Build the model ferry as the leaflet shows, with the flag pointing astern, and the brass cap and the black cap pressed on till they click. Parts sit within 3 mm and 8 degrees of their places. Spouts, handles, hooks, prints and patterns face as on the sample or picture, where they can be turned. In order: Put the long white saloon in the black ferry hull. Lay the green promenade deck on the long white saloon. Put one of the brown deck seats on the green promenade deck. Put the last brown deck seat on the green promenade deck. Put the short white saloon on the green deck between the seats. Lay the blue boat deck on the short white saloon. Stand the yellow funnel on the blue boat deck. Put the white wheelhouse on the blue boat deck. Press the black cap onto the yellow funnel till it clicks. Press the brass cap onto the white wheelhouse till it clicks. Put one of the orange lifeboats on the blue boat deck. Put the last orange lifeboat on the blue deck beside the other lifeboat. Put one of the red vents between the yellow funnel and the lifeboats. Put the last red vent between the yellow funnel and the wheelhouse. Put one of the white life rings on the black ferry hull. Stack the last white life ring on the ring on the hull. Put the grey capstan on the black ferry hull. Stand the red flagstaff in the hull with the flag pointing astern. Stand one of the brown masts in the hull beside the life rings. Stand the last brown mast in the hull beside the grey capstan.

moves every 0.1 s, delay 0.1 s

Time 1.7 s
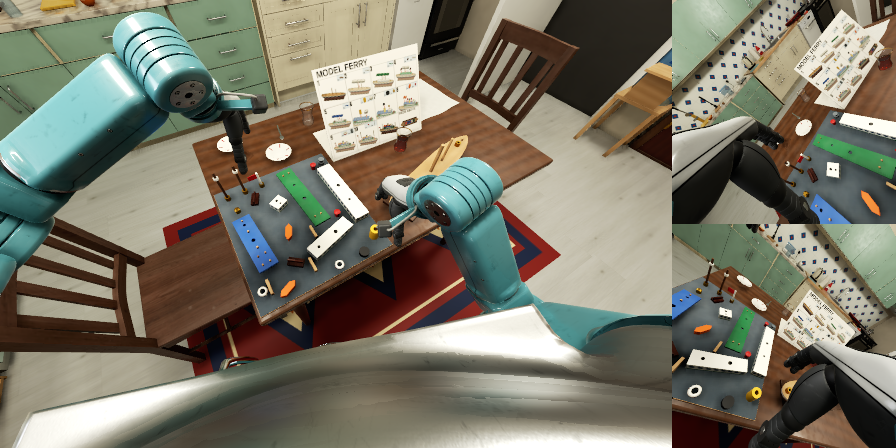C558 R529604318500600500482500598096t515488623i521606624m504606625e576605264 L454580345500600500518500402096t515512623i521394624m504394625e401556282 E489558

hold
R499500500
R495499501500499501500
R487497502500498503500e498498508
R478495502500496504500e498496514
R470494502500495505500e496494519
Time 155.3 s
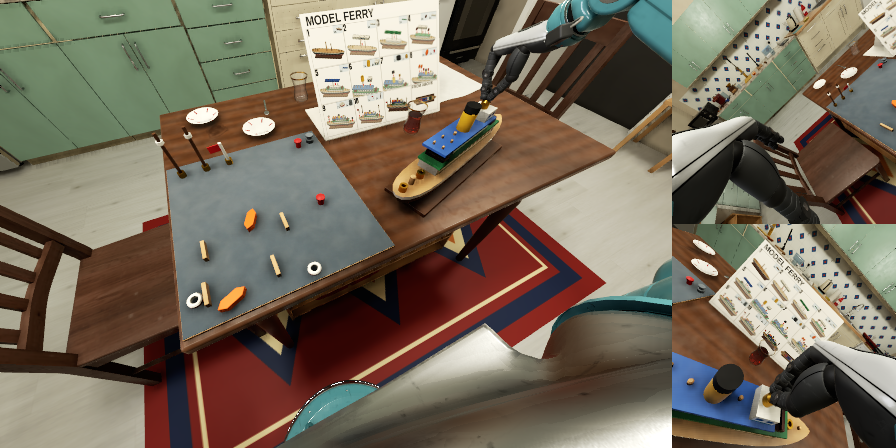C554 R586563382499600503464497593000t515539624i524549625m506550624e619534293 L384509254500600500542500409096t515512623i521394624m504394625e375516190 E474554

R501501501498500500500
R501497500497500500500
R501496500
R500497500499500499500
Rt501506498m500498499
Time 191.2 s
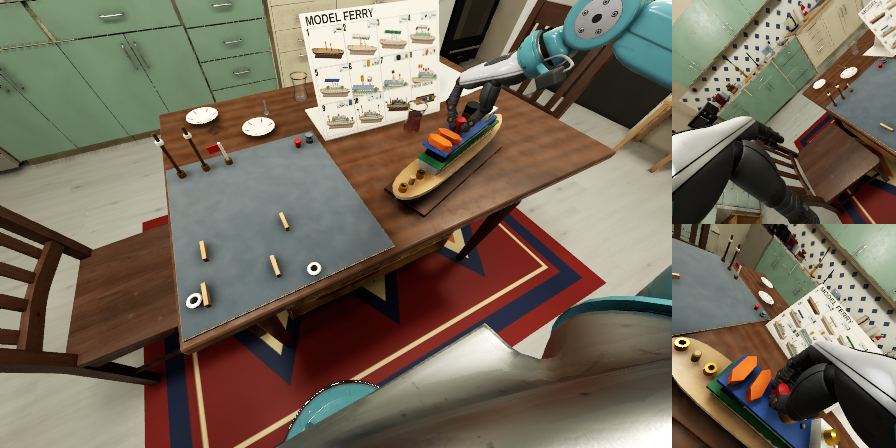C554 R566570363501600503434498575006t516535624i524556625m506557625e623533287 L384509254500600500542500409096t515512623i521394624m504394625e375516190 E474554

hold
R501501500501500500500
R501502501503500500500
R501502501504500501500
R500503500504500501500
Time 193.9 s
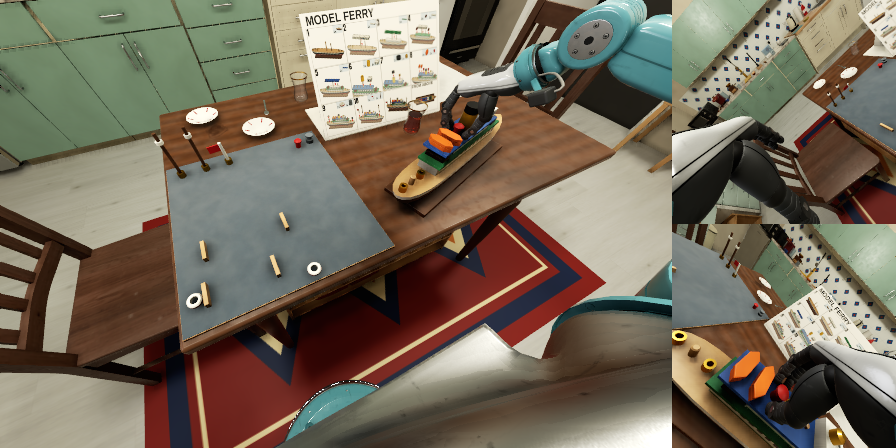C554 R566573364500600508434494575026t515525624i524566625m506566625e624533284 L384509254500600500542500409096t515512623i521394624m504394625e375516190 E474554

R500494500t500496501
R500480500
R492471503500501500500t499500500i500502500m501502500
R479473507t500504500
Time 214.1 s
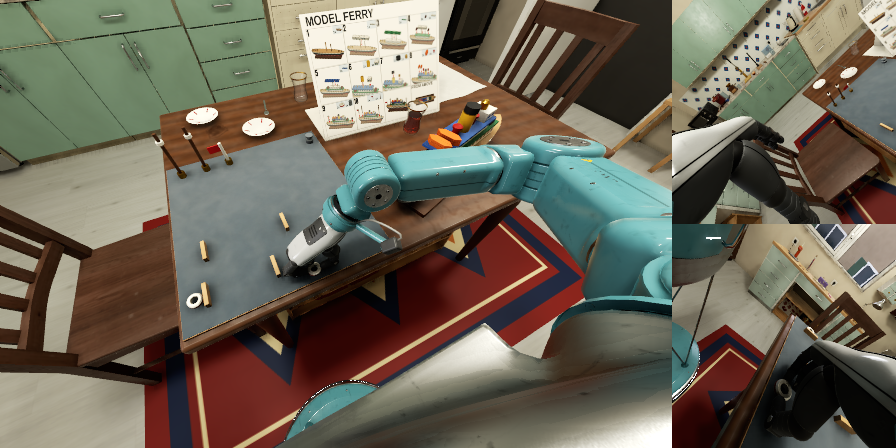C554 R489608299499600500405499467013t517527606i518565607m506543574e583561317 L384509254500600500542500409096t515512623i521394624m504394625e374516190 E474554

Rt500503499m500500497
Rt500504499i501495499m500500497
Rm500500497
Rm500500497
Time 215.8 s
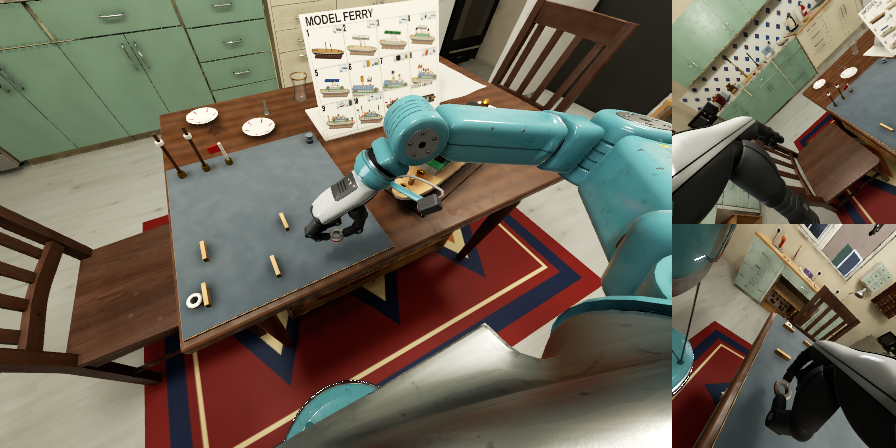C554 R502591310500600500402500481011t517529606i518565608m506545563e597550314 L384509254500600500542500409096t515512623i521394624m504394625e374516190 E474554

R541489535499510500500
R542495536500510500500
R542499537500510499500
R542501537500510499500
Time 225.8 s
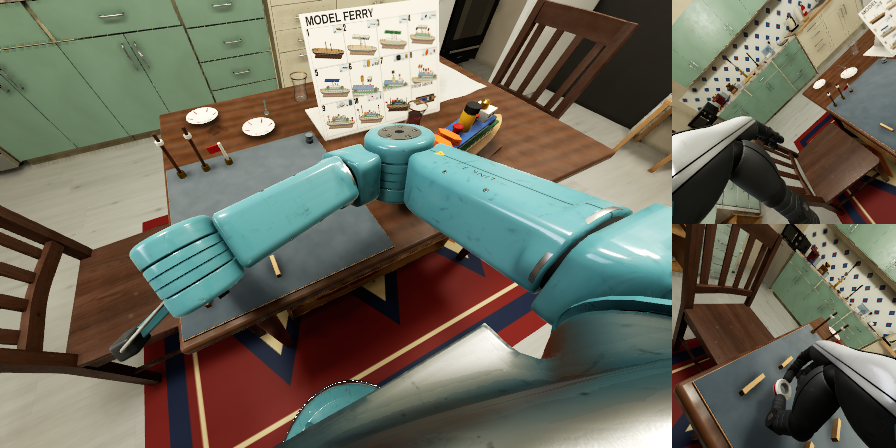C554 R453594293499600500434499575011t517529606i518565608m506544563e530554320 L384509254500600500542500409096t515512623i521394624m504394625e374516190 E474554

R548483528500494499500
R549486529500494499500
R549489529499495500500e568489508
R549493529499495500500e571489501
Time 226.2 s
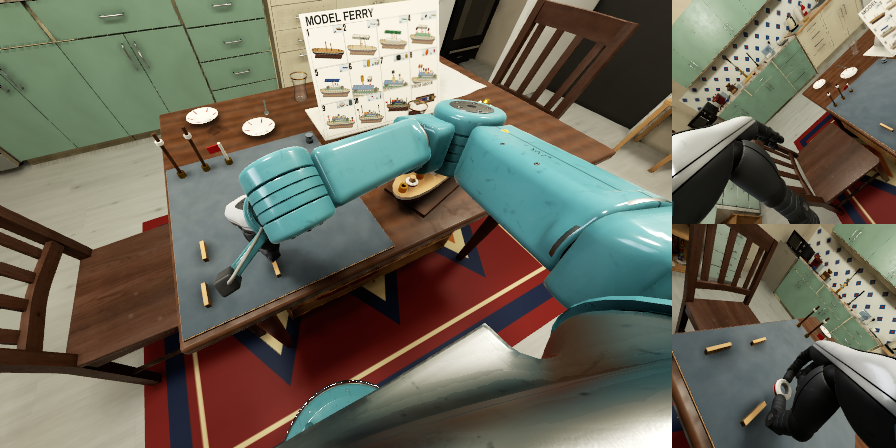C554 R471587302500600500429500570011t517529606i518565608m506544563e549552325 L384509254500600500542500409096t515512623i521394624m504394625e374516190 E474554

R550496529500494499500e573490493
R550498528500494499500e574491485
R550499528500495500500i501494498m500501500e571490477
R550501529500495500500
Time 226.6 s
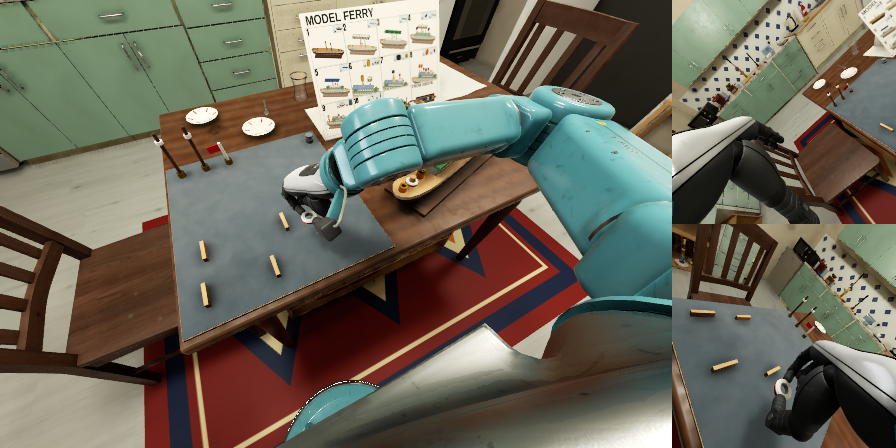C554 R494585315500600500422500563011t517529606i518565608m506544563e587546320 L384509254500600500542500409096t515512623i521394624m504394625e374516190 E474554

R550501530500495499500
R550500530499494499500
R550500529500494500500
R550500529500495500500
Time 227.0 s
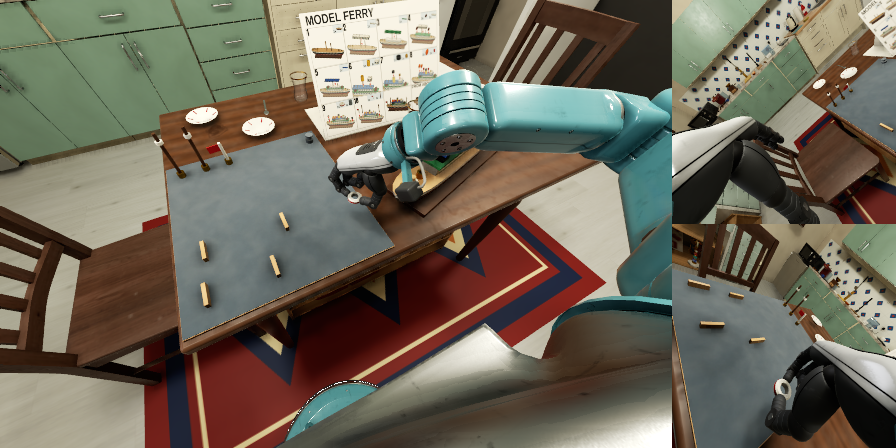C554 R515585327500600499418501557011t517528606i518564608m506545563e610541304 L384509254500600500542500409096t515512623i521394624m504394625e374516190 E474554

R550500529500495499500
R546500527500495499500
R540501523500495499500
R530504517500496500500
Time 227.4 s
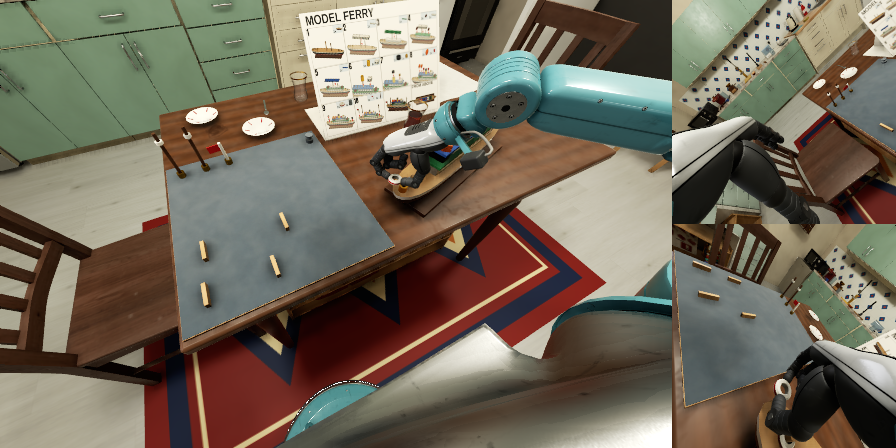C554 R535585338500600499414501551011t517528606i518564608m506545563e620537292 L384509254500600500542500409096t515512623i521394624m504394625e374516190 E474554

R521505512
R511505506500499499500
hold
R500500500500499500500
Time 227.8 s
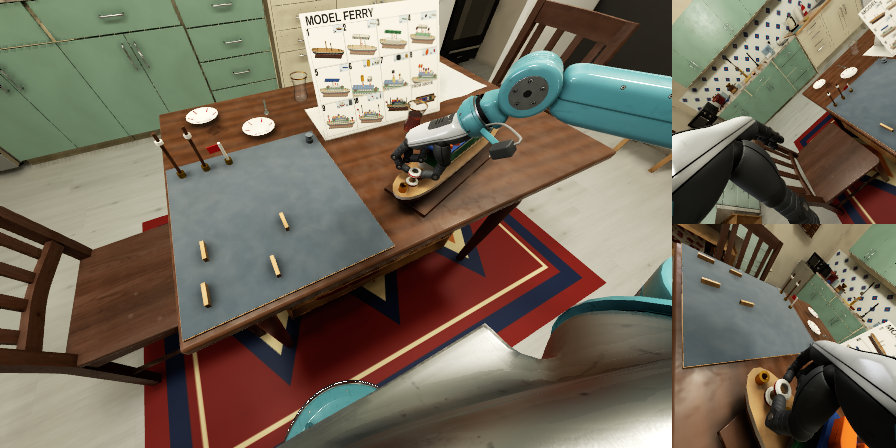C554 R542587342500600499412501548011t517528606i518564608m506545563e621536290 L384509254500600500542500409096t515512623i521394624m504394625e374516190 E474554

hold
R500500500
hold
hold
R499502501
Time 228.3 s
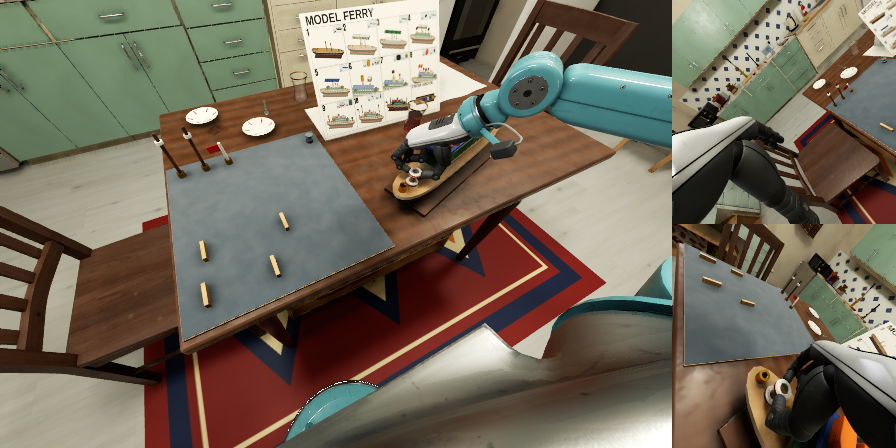C554 R542587342500600499412501548011t517528606i518564608m506545563e621536290 L384509254500600500542500409096t515512623i521394624m504394625e375516190 E474554

R499504502500500499500
R499506501
R500508500
R500509500
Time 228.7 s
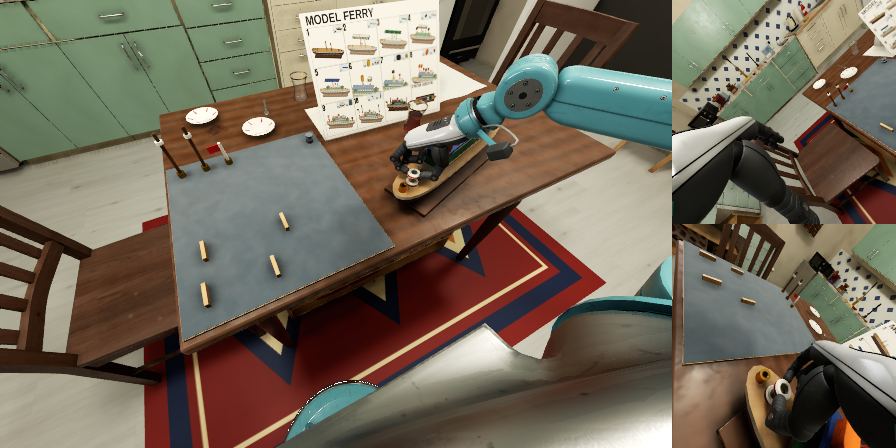C554 R542588343501600499412501547011t517528606i518564608m506545563e621536290 L384509254500600500542500409096t515512623i521394624m504394625e375516190 E474554

R500509500
R500506500
hold
hold
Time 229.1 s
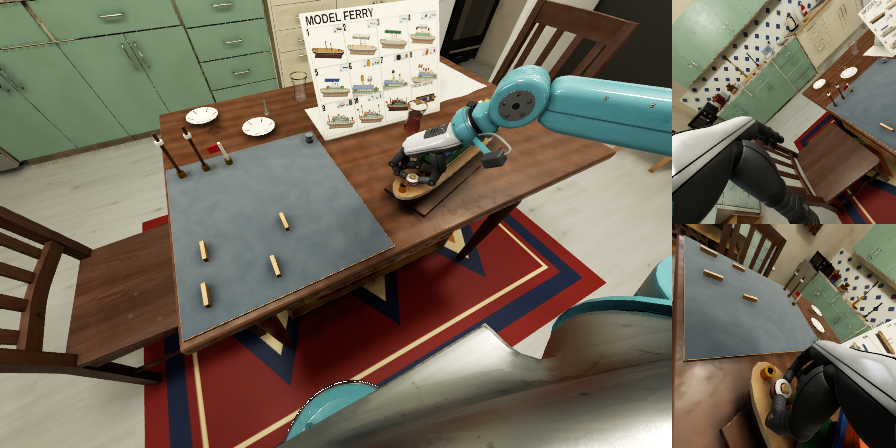C554 R542591343501600499412501548011t517528606i518564608m506545563e621537291 L384509254500600500542500409096t515512623i521394624m504394625e374516190 E474554

Rt500501500i500497499
Rt500500501i500499500
Rt500499500i500501500
Rt500498500i500502500
Rt500497499
Rt500497500i500503500
Rt499496500i499504500m500499504
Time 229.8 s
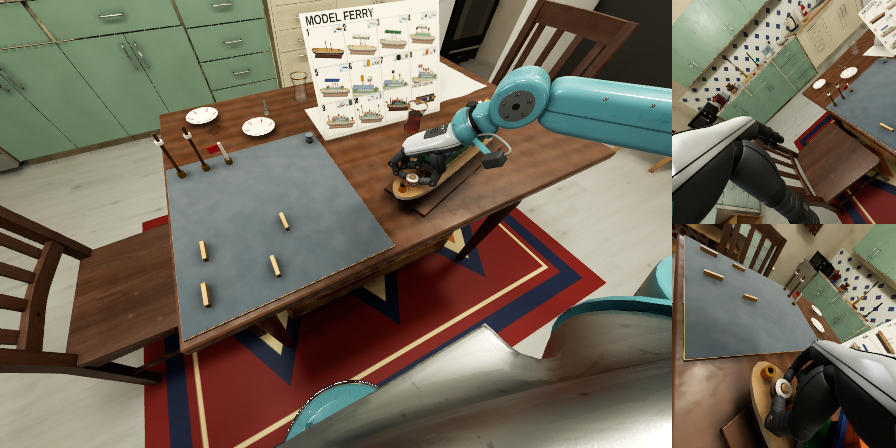C554 R542591343501600499412501547014t518526607i518567608m506545563e621537290 L384509254500600500542500409096t515512623i521394624m504394625e375516190 E474554

Rt499498500m500499506
hold
Rm500500506
Rm500500506
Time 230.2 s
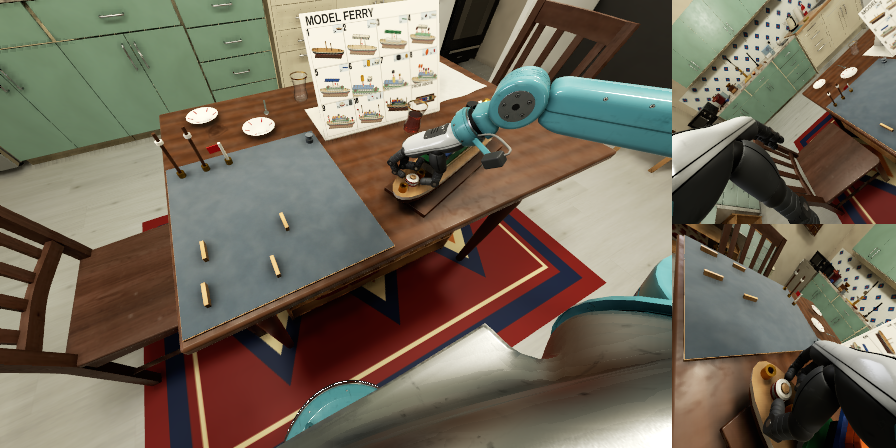C554 R542591343501600499412501548019t517523607i517570608m506544568e621537290 L384509254500600500542500409096t515512623i521394624m504394625e375516190 E474554

hold
R500495500
R500487500
R500482500
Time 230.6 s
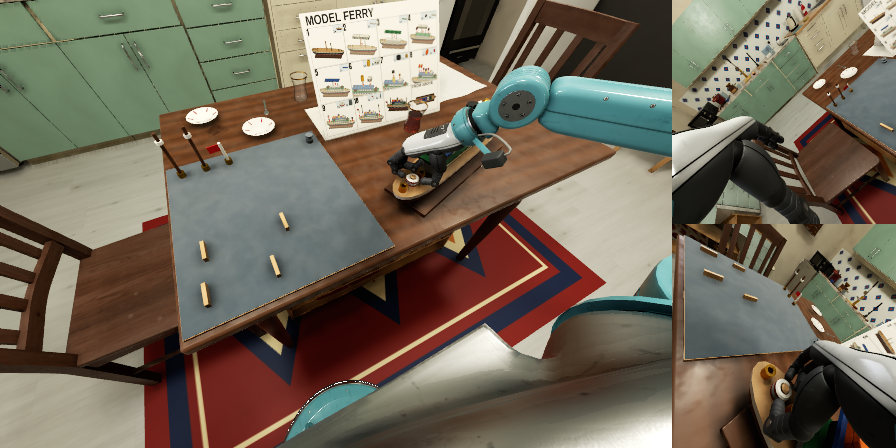C554 R542590343501600499412501548019t517523606i517570608m506544574e621536290 L384509254500600500542500409096t515512623i521394624m504394625e374516190 E474554

R500483500
R500488500
hold
hold
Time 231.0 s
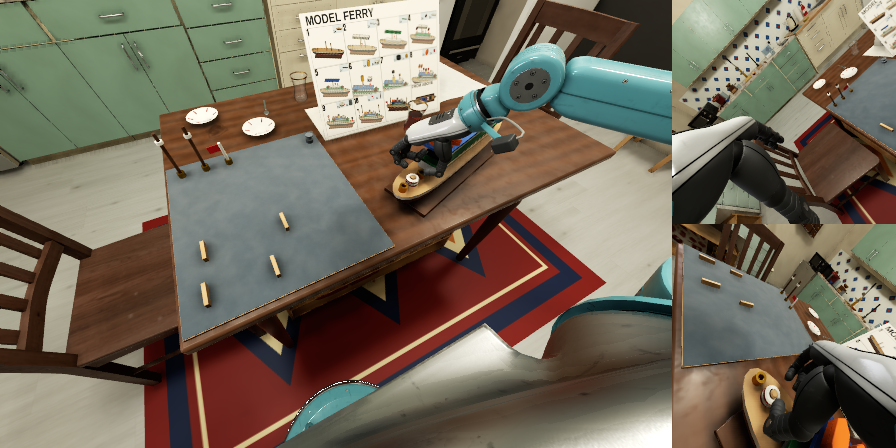C554 R542584343501600499412501548019t517523606i517570608m506544574e621536290 L384509254500600500542500409096t515512623i521394624m504394625e375516190 E474554

hold
Rt500500501i500501502m500499501
Rt501495508i500508510m499500512
Rt502482516i502521516m498513534
Rt499471516i503530514m499544548
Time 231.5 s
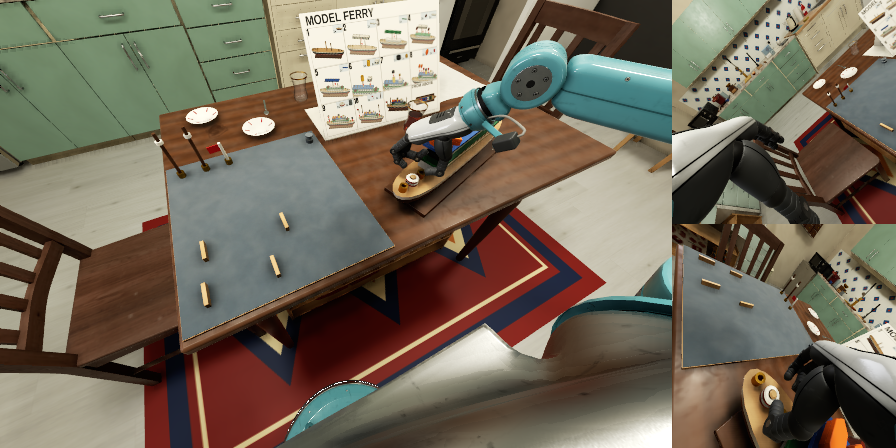C554 R542584343501600499412501548023t517521611i516576615m506543581e621536290 L384509254500600500542500409096t515512623i521394624m504394625e375516190 E474554

Rt500471509i505524507m501558539
Rt499481501i506511501m502544518
Rt498492499i505505499m502525502
Rt498497499m501512499
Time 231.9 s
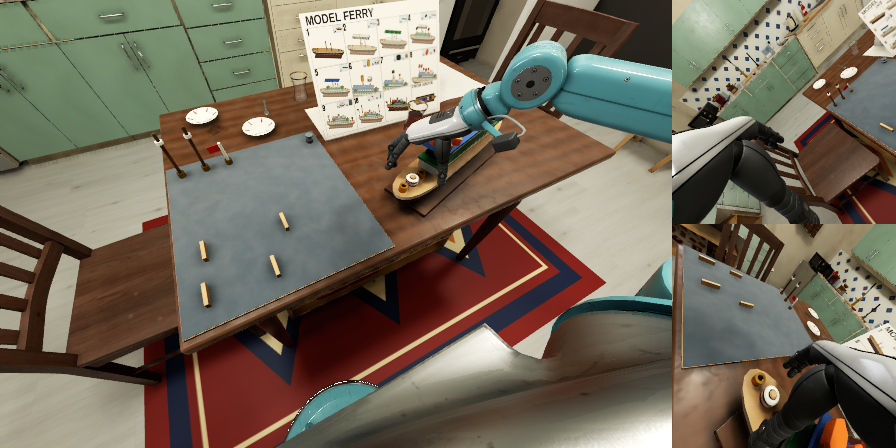C554 R542584343501600499412501548095t517490624i522603625m506597626e621536290 L384509254500600500542500409096t515512623i521394624m504394625e375516190 E474554

hold
Rm500504500
R498493502500501500500t500505501i500494501m500492500
R494481506t500510501i500489501m500488500
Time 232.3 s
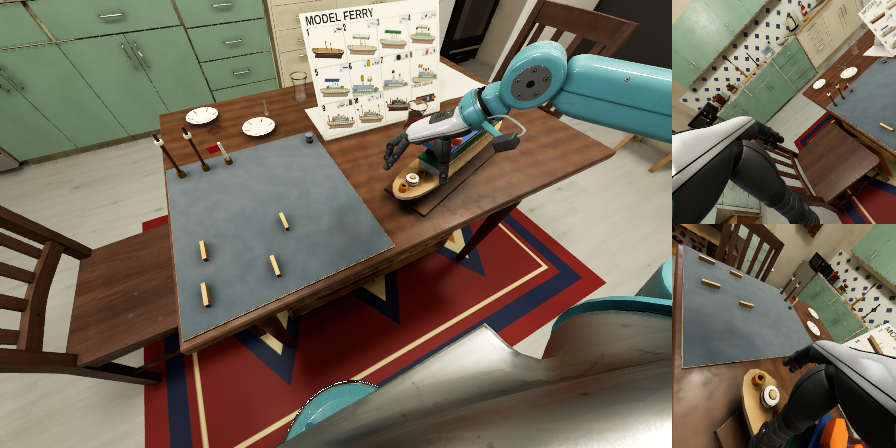C554 R542583343501600499412501548096t515489623i524604625m507605626e621536291 L384509254500600500542500409096t515512623i521394624m504394625e374516190 E474554

R485480515500505500500t500515501i500489500m500489500
R472492526500510500500t499513500m500489500e477507531
R463505535500514500500t499512500i500493499m500488500
R460509538501515500500t500512500i500489500m500488500
